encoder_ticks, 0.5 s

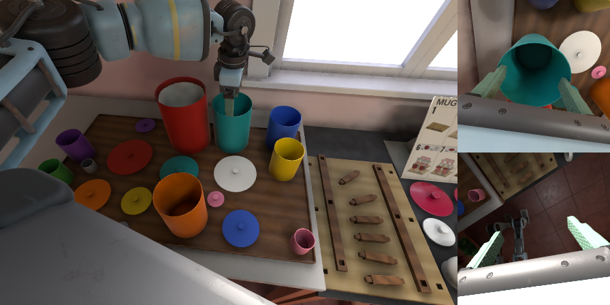R joints 20 118 33 136 123 -84 54, 328 -302 317, 0 0 -100, 1 -100 0, 110. L joints 127 28 -103 67 -81 83 -37, 639 215 163, 0 0 -100, -97 -26 0, 90. Torso joints 355. Base. Head 24 52. Camera 201 31 542, 56 25 -79, 41 -91 0
2277,3389,2423,3595,3450,1098,2667,110,3490,2363,877,2811,1126,2989,1627,90,355,0,0,2048,2321,2638

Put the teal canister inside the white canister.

2277,3388,2423,3596,3450,1097,2667,110,3524,2364,893,2809,1141,3031,1625,93,355,0,0,2048,2320,2638
